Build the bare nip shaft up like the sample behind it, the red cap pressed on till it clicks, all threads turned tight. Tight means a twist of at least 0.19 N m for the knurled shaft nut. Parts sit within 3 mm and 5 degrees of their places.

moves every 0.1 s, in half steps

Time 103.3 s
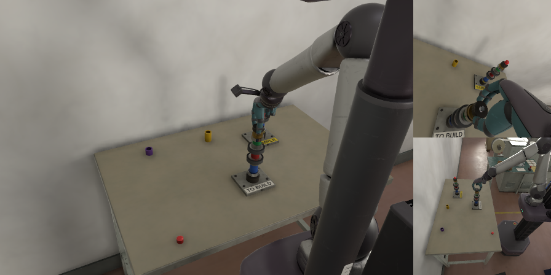C535 R543653485499600499507501600029t515525624i524569625m507570625r490543556l478542551e567547390

R502498499501598497500
R502500499501612497500e421518525
R502500499500628496500
R504500498501638497500t503519494i498490497m499489496
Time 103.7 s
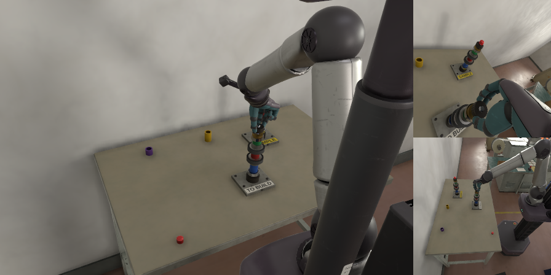C535 R543653485499600500556501583029t515525624i525569625m507570625r490543556l478542551e554549392

R503500497499644498500
R503500497499644498500
R500498496499644498500
R500498496497644499500
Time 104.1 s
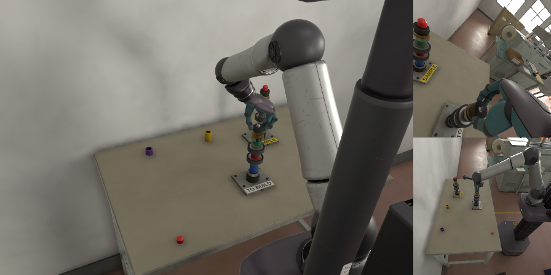C535 R544653485500600501600500508029t517525624i524568625m506569625r490543556l478542551e543558404

R500500496497644499500t500514497i499494499m500493498e471584595
R500500496498644501500t500504499i500498499m500498499
R500500496497624499500t500498500i500501500m500501500
R500500496497544499500t500497500i500503500m500503500
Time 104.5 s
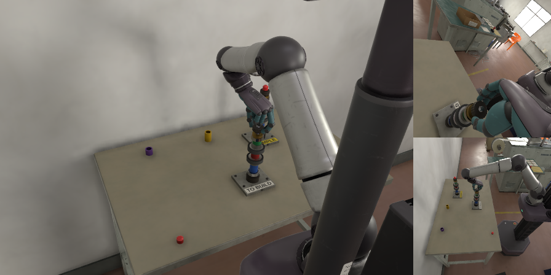C535 R544653485500600500579500439033t517523624i525570625m506570625r490543556l478542551e539570418

R500498496498458501500t500496500i500504500m500504500
R500498496500390500500
R501496497500362500500r500499501l500499501e519422417
R502498499500350500500t499499500i499501500r500500503l501497503
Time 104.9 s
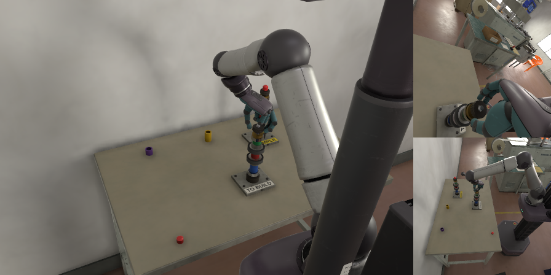C535 R543653485500600500599500485039t517520624i525574625m506574625r490543557l478541551e539564412

R502498499500348500500r500498505l500499504
R501498497502346499500r500499503l500499503
R500498496502346499500t499500500r500497504l500499505
R500498496502344499500r500498504l501499504
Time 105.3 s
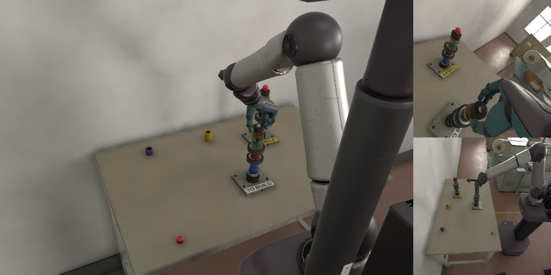C535 R544653485500600499577501563039t516519624i524574625m506574625r490540562l478539557e548553398

R500498496502350499500l501500504
R500498496502368499500r500500502
R503498497503390501500
R502498499503406501500r500501501
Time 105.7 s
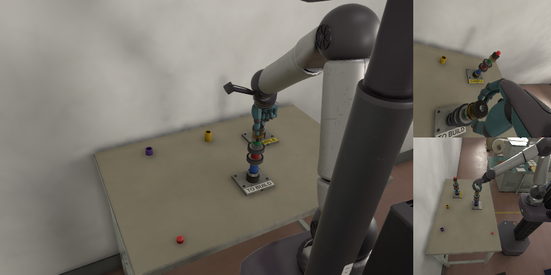C535 R543654484500600498518501598040t515519624i524574625m506574625r490540565l479539559e559547390

R504496498503414501500r500501501
R504496500503416501500
R504496500503418501500e631522521
R503496501501418502500e640536528
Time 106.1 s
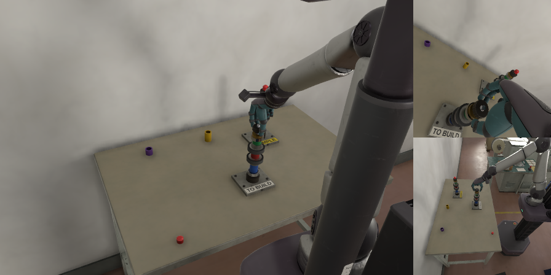C535 R544654484501600499478501597040t515519624i524574625m506574625r490540566l479539559e576549392

R500496500501408502500
R500494500502392504500
R503492501502376504500
R505490502503362505500e661648578
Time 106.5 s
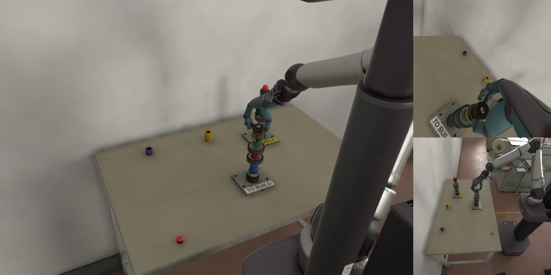C535 R543654484502600499424502565040t515519624i524574625m506574625r490540566l479539559e602561400

R507490501502354504500
R504494500500348504500
R502498499499346503500
R501502497498346501500
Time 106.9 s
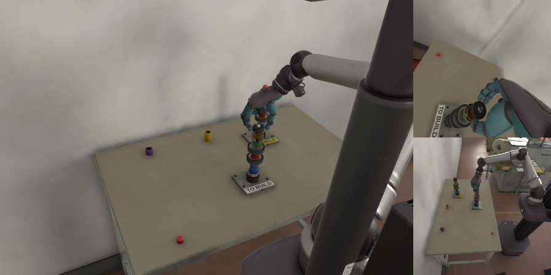C535 R544653485500600501401500488040t515519624i524574625m506574625r490540566l479539559e615583415

R500504496498346501500t500511500i500490500m500490500
R500504496497346499500t500504500i500499500m500498500
R500502496497368499500i500500501m500498500
R500502496497412499500t500505499i499497499m500497499
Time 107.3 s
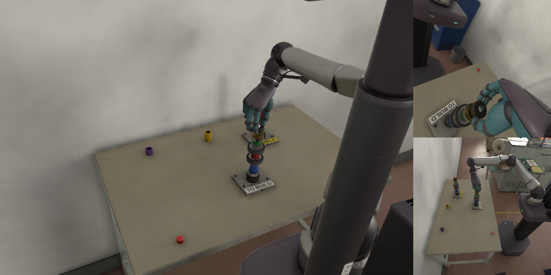C535 R544653485499600501433500426033t516523625i524572626m506571625r490540566l479539559e603596431

Rt500513497i499492499m500492498r500500497l500500498
Rt501521494i499489497m500490496
Ri499491498m500491497r500500497l501500497
Rt501521494i499491498m500491497r500500497
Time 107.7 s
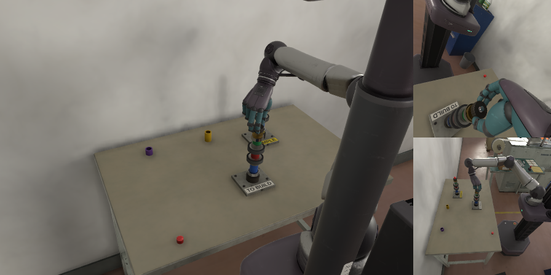C535 R544653485499600500448499415030t516524624i523569625m506569625r490540563l479539557e598598434

R500498496499504498500l501501498e501506502
R500498496501538497500r500500497l500500498e531496486
R500500496501580497500
R500498496499616498500r500500497l500500498
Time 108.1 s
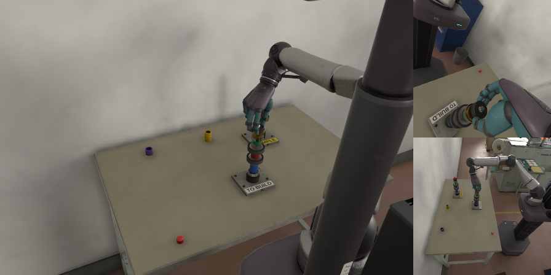C535 R544653485500600501430501429030t515524624i523569625m506569625r491540560l479540554e602597432

R500498496500634500500
R498498496498640501500r499501498l500501498
R498500496500642500500
R499500498501642502500
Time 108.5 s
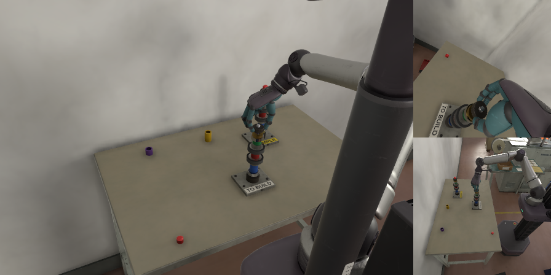C535 R544653485501600500400501496030t514524624i523569625m506569625r490541557l478541552e615586418

R498500496501644502500r500501499l500501499
R498500496501644502500
R498502496500640500500
R501502497502628499500r500501499l500500499
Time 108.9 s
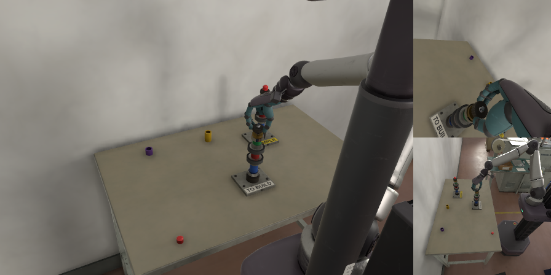C535 R543653485501600499426501567029t514524624i523568625m506569625r490542556l478542552e607565402

R501500497502612499500e331394439
R503500497502600499500e336422450
R503500497503590501500e352448460
R503500497502582499500t505520495m500490497r500501500
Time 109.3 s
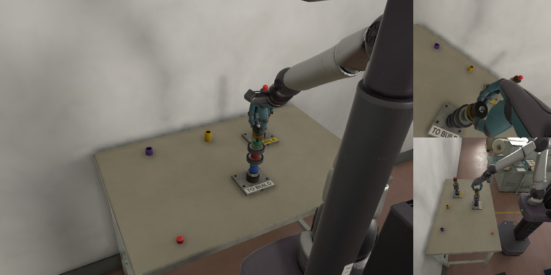C535 R543653485500600499472501596029t514525624i523569625m506569625r490542556l478541551e582550393

R501500497502576499500
R501500497500576500500
R501500497500584500500e394498489
R501498497501596497500
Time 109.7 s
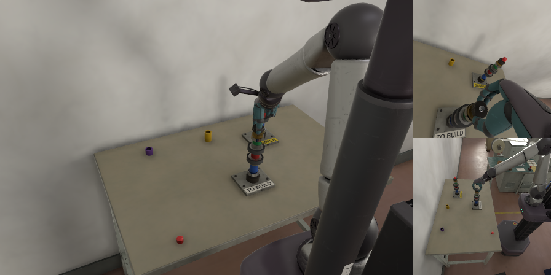C535 R543653485499600499508501600029t515525624i524569625m506570625r490543556l478541551e563547390

R501498497501610497500
R501498497500624496500
R502500499501634497500e420538550
R501500497500640496500
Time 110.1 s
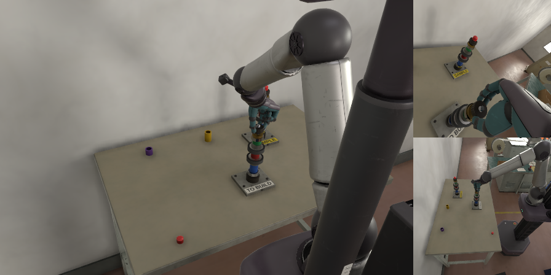C535 R544653485499600500566501575030t516525624i524569625m506569625r490543556l478541551e549550393

R501500497498642496500
R501500497499642498500
R501500497497640499500
R501500497497640499500
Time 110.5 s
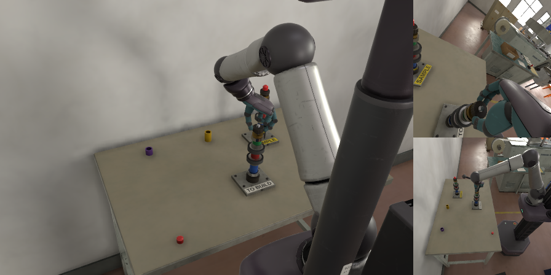C535 R544653485499600501600501498030t516524624i524569625m506569625r490543556l478541551e539560405

R501500497497640499500t500512498i499495499m500495499e480586595
R501500497497642499500t500501500i500499500m500499500
R501500497497600499500t500498500i500502500m500502500
R500500496497516499500t501497500i500504500m500504500
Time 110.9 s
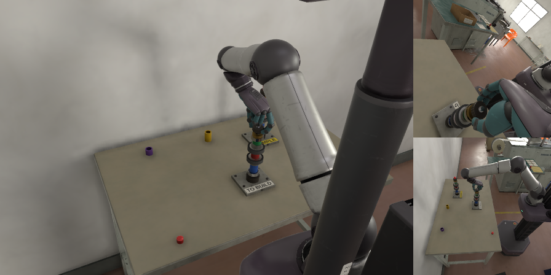C535 R544654485500600501577500436034t516522625i524571626m506571625r490543556l478541551e537572418

R498498496498434501500t501497500i500504500m500504500
R498496496498380501500i500503500m500502500
R501496497500358500500t500498500m500501500r500499502l500499501
R501498497500350500500t499499500r500497503l501497503e535416409
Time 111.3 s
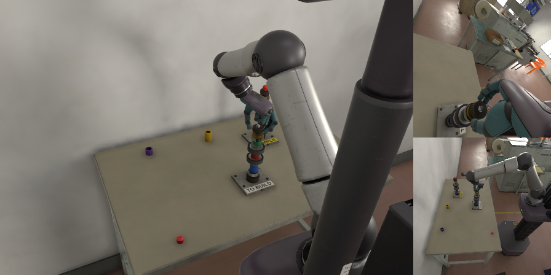C535 R544654485499600500598500479039t516520625i524574626m506574625r490543556l478541551e536565410

R501498497500346500500r500499505l501498505
R501498497502346499500r500499503
R501498497502346499500r500500502
R498500496502346499500r500500502l500500502
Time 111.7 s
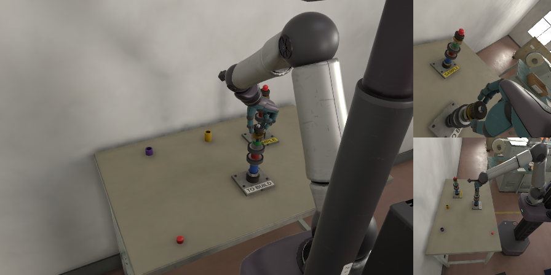C535 R544654485499600499581501559040t516519625i524574626m506574625r490541561l478539556e545552396

R500498496502356499500r500500502
R500498496502376499500r500500502l500500502
R503496497502396499500r500500502
R502498499503410501500r500500502l501500502
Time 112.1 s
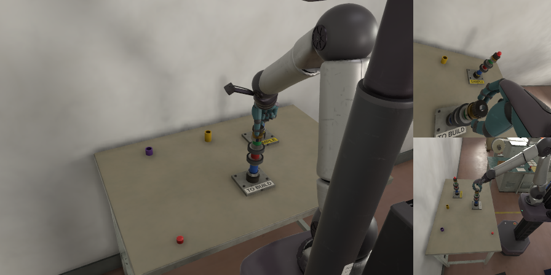C535 R543654484501600499516501599040t516519625i524574626m506574625r490541564l478539558e558547390

R503498501503416501500r500500502
R504496500503418501500e616510517
R504496500503418501500r500499501e627520523
R503496501501416502500e639534529
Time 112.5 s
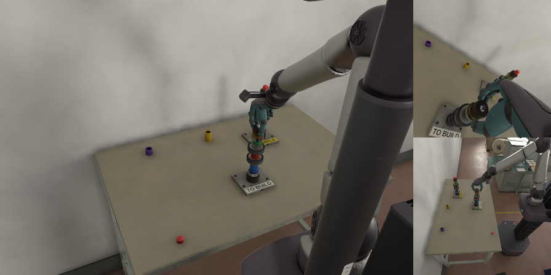C535 R543654484501600499477501597040t516519625i524574626m506574625r490541565l479539559e574548392

R503496501501406502500
R501494502501396502500
R503492501502384504500e670606558
R504490500502370504500e646626574
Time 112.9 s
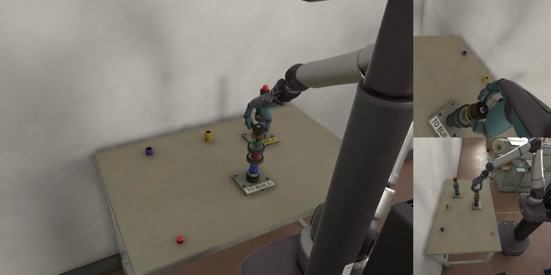C535 R543654485502600499424502565040t516519625i524574626m506574625r490540566l479539559e599559399

R504494500500358504500e610638590
R504496500500350504500
R504500498499348503500
R501502497498346501500
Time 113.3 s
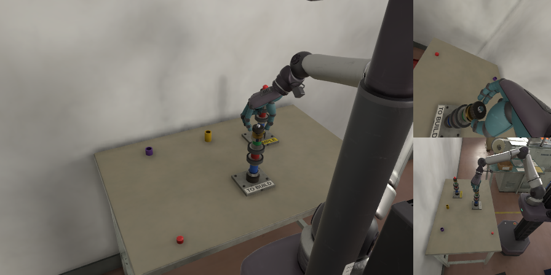C535 R544653485500600501400500491040t516519625i524574626m506574625r490540566l479539559e613579414

R500502496498346501500t499511500i500489500m500489500
R500502496497346499500t500506499i500497499m500498499
R500502496497368499500t500503500i500497500m500497500
R500502496497412497500t500507498i499495499m500497499
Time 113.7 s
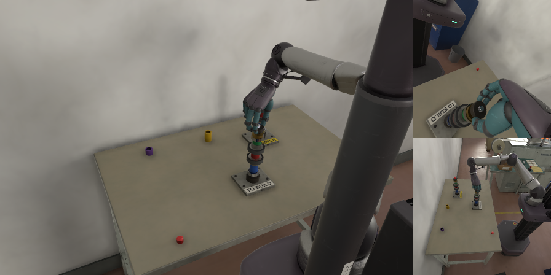C535 R544653485499600501436500423032t516523625i524571626m506570625r490540566l479539559e602593430

Rt500514497i499491498m500492498r500500498l500500498
Rt501522494i499488497m500490496r500500497
R501500497499494498500i499490497l501500497
Rm500491497r500500497
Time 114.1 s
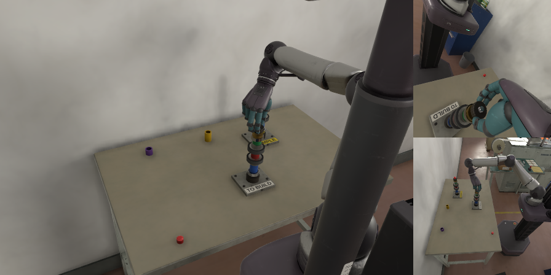C535 R544653485500600500446500416029t515524624i524568625m506568625r490540563l479539557e597595433

Rr500500497l501501497
R501500497500504500500r500500497
R501500497500538500500
R501500497500580500500r500500497l500500498e566478457
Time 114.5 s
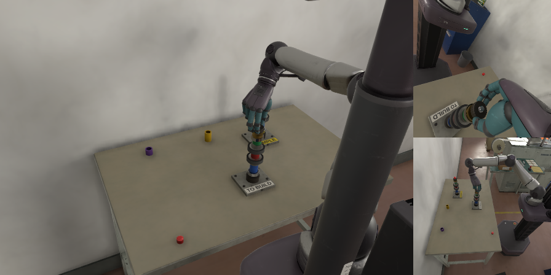C535 R544653485500600500443500418029t515524624i524568625m506568625r491540560l479540554e598595433

R501500497500616500500
R501500497500634500500
R501500497500640500500r499501499l500501499
R500500496500642500500
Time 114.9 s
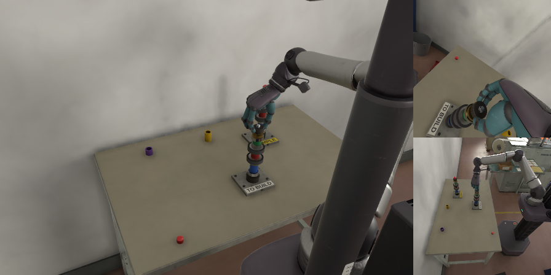C535 R544653485501600500402501479029t514524624i524568625m506569625r490540557l479540552e610586421

R500500496501642502500
R500500496501642502500t504520494r500501499l500501499
R500502496501642502500
R500502496500640500500
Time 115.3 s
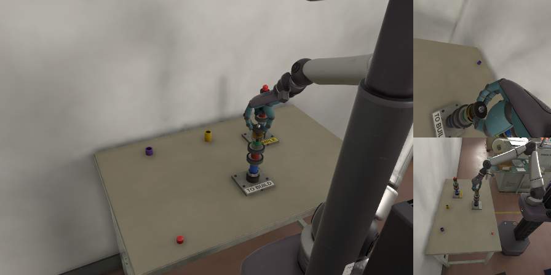C535 R544654485501600499411501545029t514524624i524568625m506569625r490541557l478541551e609568405

R500502496502628499500r500502499
R501502497502612499500
R503500497503598501500e341434452
R502500495503588501500e355456461
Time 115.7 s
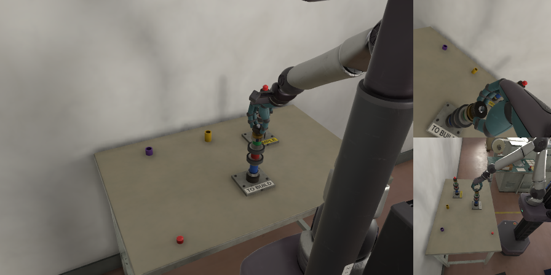C535 R544654485500600499462501592029t514525624i524568625m506569625r490543556l478542551e584551395

R500500496502584499500t505520495e366470467
R500500496502582499500e378482474
R500500496500584500500
R500500496502594499500
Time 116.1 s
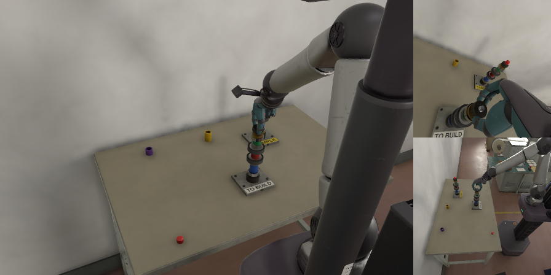C535 R544654485499600499506501600029t515525624i524569625m506569625r490543556l478542551e565547390

R499500498501604497500e400510502
R499500498501618497500
R499500498501630497500
R499500498501636497500
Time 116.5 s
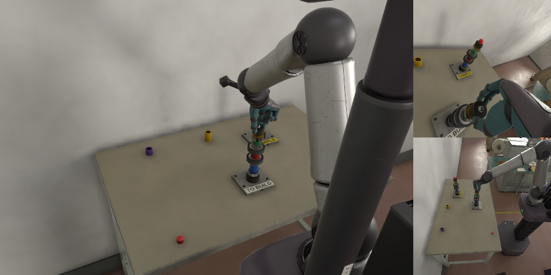C535 R544654485499600500564501576029t516525624i524569625m506569625r490543556l478542551e550549392

R499500498501640497500
R499500498499642498500
R499500498499642498500
R499500498497642499500
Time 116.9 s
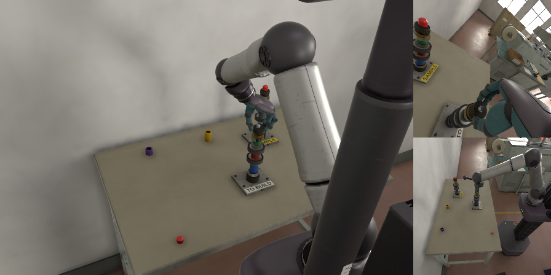C535 R544654485500600501600500510029t516524624i524568625m506568625r490543556l478542551e538558402

R499500498497642499500t502518495i498491498
R499500498497642499500t501508498i499496499m500496499
R499500498498638501500t500499500i500501500m500501500
R499500498498576501500t500498500i500503500m500503500
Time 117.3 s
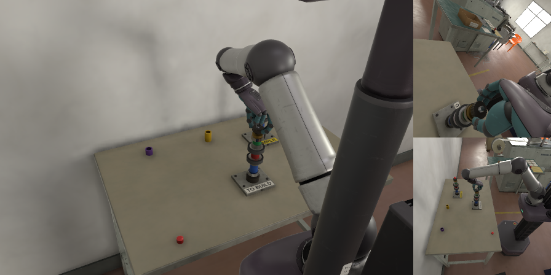C535 R544654485500600501579500438032t515523624i524570625m506570625r490543556l478542551e534571416

R499500498498490501500t501496500i500504500m500504500
R500498496498412501500t501497500
R500498496500370500500i500501500e505426419
R500498496500354500500t499499500i500501500m500501500r500499502l501498503
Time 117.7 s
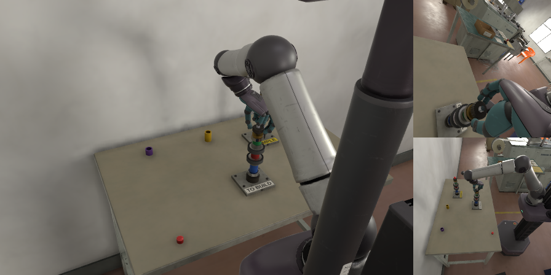C535 R544654485499600500593500464038t516520624i524573625m506573625r490543556l478542551e533568412

R499498498500348500500m500501500r500498506l500498505
R499498498502346499500r500499504l500499504
R499498498502346499500r500497504l500500502
R498498496502346499500r500498504l500500502
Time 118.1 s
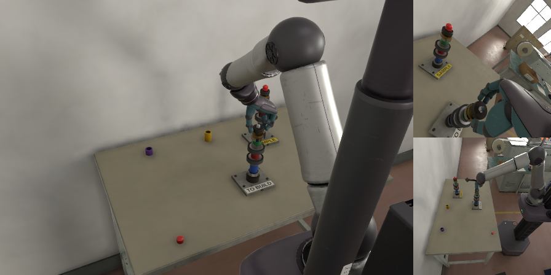C535 R544654485499600500590501544039t515520624i524574625m506574625r490541561l478540556e540555398

R500498496502346499500
R500498496502360499500
R500498496502382499500i500501500r500501501l500500502
R501496497503402501500r500501501
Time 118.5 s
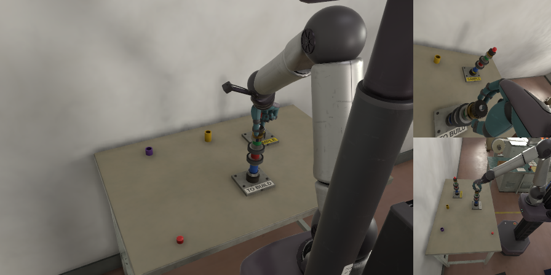C535 R544654484500600499533501594039t515519624i524574625m506574625r490539564l478540558e553548390

R502496499503412501500r500501501
R503496501503418501500r500500501l501499501
R503496501503418501500e618508518
R503496501501420502500
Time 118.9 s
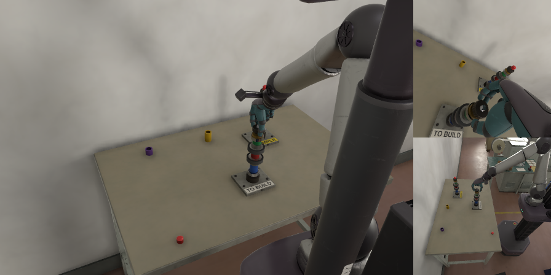C535 R543655484501600499481501598040t515519624i524575625m506574625r490540566l479539559e569548391

R503496501501418502500e637530530
R502496499501410502500
R502494499502400504500
R502492499502388504500
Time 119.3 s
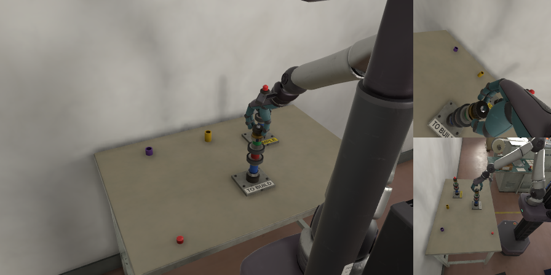C535 R543655484502600499436502577040t515519624i524575625m506574625r490540566l479539559e591554397

R503492501502374504500e644618570
R503492501502360504500e608630587
R503496501500352504500
R504498498499348503500
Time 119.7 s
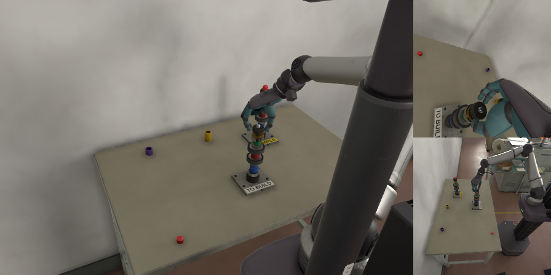C535 R543653485501600501401501513040t515519624i524575625m506574625r490540566l479539559e611573409

R504502498498348501500
R501502497498346501500t500510500i500490500m500490500
R500502496497346499500t500511500i500489500m500489500
R498502496497368499500t500502500i499500500m500499500
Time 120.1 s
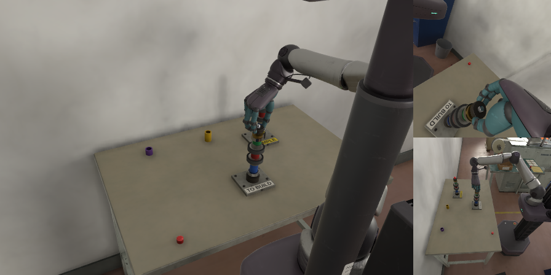C535 R544653485499600501424500435031t515523625i525569626m506569626r490540566l479539559e605589426

R500502496497412497500t500507498i499500499m500499498r500501499l500501499
Rt501516495i499496498m500496497r500500497l501500497
Rt501519495i499492498m500493497l501500497
R500500496499494498500t500518495r500500497l501500497
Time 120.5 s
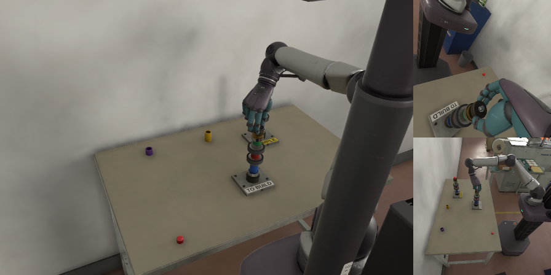C535 R544654485499600500444500417030t516525624i524570625m506570625r491540563l479539557e597594433

Rt500519495i499492498m500491497r500500497l500500497
hold
R500500496499504498500r499500497l500500498
R500500496499538498500
